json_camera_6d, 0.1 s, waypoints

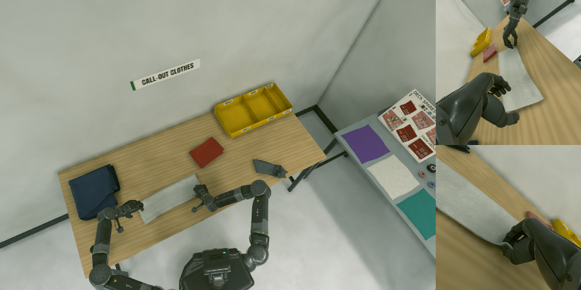R -132 314 1774, -15 28 95, -49 -85 18, 5, tips 16 39 123, 21 58 125, 4 59 124, -13 56 122, -28 58 109. L -483 402 1616, 3 42 91, -79 56 -23, 54, tips 15 -13 124, 21 -81 125, 4 -81 125, -12 -81 122, -28 -84 109. Base. Camera 1736, 4 -47 -88
{"right": {"position": [-0.132, 0.314, 1.774], "rotation": [-0.859, 0.435, -0.270, -0.488, -0.855, 0.176], "gripper": 0.005, "thumb": [0.016, 0.039, 0.123], "index": [0.021, 0.058, 0.125], "middle": [0.004, 0.059, 0.124], "ring": [-0.013, 0.056, 0.122], "little": [-0.028, 0.058, 0.109]}, "left": {"position": [-0.483, 0.402, 1.616], "rotation": [0.608, 0.711, -0.353, -0.793, 0.563, -0.232], "gripper": 0.054, "thumb": [0.015, -0.013, 0.124], "index": [0.021, -0.081, 0.125], "middle": [0.004, -0.081, 0.125], "ring": [-0.012, -0.081, 0.122], "little": [-0.028, -0.084, 0.109]}, "base": [0.000, 0.000, 0.000]}

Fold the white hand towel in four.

{"right": {"position": [-0.131, 0.316, 1.776], "rotation": [-0.860, 0.434, -0.269, -0.489, -0.853, 0.184], "gripper": 0.007, "thumb": [0.015, 0.036, 0.124], "index": [0.021, 0.057, 0.125], "middle": [0.004, 0.059, 0.125], "ring": [-0.013, 0.054, 0.122], "little": [-0.028, 0.056, 0.109]}, "left": {"position": [-0.482, 0.402, 1.616], "rotation": [0.612, 0.706, -0.356, -0.790, 0.565, -0.236], "gripper": 0.054, "thumb": [0.015, -0.013, 0.124], "index": [0.021, -0.080, 0.125], "middle": [0.004, -0.081, 0.125], "ring": [-0.012, -0.081, 0.122], "little": [-0.028, -0.083, 0.109]}, "base": [0.000, 0.001, 0.000]}
